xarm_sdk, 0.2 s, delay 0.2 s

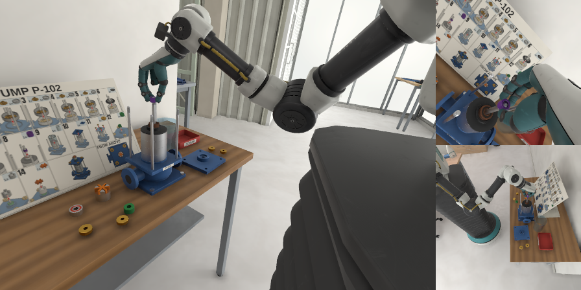R 515 -405 262, 0 0 -100, 98 -20 0, 11, tips 15 33 124, 24 61 125, 6 59 124, -10 42 59, -21 41 53. Base. Camera 218 204 435, 15 -90 -42, -97 -21 10
arm.set_servo_cartesian([514.6, -405.1, 262.1, -179.9, -0.2, 78.7])
arm.set_gripper_position(100)
arm.move_thumb(14.9, 33.5, 123.9)
arm.move_index(23.8, 60.9, 125.5)
arm.move_middle(5.7, 58.7, 124.0)
arm.move_ring(-10.3, 41.9, 58.7)
arm.move_little(-21.5, 40.7, 53.2)
base.move(0.0, 0.0, 0.0)

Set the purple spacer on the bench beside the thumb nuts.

arm.set_servo_cartesian([501.5, -423.0, 296.0, -179.9, -0.3, 75.7])
arm.set_gripper_position(0)
arm.move_thumb(15.8, 36.6, 122.9)
arm.move_index(23.3, 58.7, 124.6)
arm.move_middle(5.7, 57.3, 123.1)
arm.move_ring(-10.3, 41.9, 59.7)
arm.move_little(-21.5, 40.7, 54.2)
base.move(-0.1, -0.1, 0.0)
